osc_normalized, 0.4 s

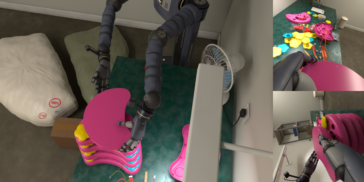R 656 289 337, -6 87 49, 72 38 -58, 29, tips 55 104 75, 26 141 100, 5 154 101, -17 145 97, -40 122 85. L 748 578 293, 62 -40 -67, -37 -91 20, 96, tips 15 12 123, 21 -106 124, 4 -106 126, -13 -107 122, -28 -104 102. Camera 883 983 1303, -26 -48 -84, -85 52 -3

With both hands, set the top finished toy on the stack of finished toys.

[-0.001, -0.002, -0.060, 0.000, 0.000, 0.000, 0.73, 0.000, 0.000, 0.000, 0.000, 0.000, 0.000, -0.004, -0.007, 0.000, 0.000, 0.000, 0.000, 0.000, 0.000, 0.000, 0.000, 0.004, -0.058, 0.000, 0.000, 0.000, -0.86, 0.000, 0.000, 0.000, -0.001, -0.007, -0.007, 0.000, 0.000, 0.000, 0.000, 0.000, 0.000, 0.000, 0.000, 0.000]
